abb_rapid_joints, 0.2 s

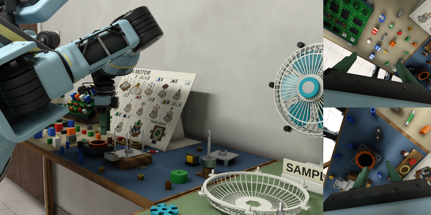R joints 147 7 -116 100 -67 65 127, 448 11 77, 0 0 -100, 70 71 0, 50. L joints 146 71 -98 124 -75 99 -106, 402 333 171, 0 0 -100, 35 -94 0, 110. Torso joints 342. Base. Camera -241 -1059 371, 65 74 -17, 75 -66 1
T_ROB_R: MoveAbsJ [147.3,6.8,-116.5,100.4,-66.6,64.8,126.8], vmax, fine, tool0;
T_ROB_R: g_MoveTo 50.2;
T_ROB_L: MoveAbsJ [146.2,71.4,-97.7,124.3,-74.8,98.7,-106.3], vmax, fine, tool0;
T_ROB_L: g_MoveTo 110.0;
Set_torso [341.7];
Set_base [0.0,0.0,0.0];

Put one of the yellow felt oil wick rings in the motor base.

T_ROB_R: MoveAbsJ [143.8,4.2,-116.2,88.8,-65.7,68.0,119.1], vmax, fine, tool0;
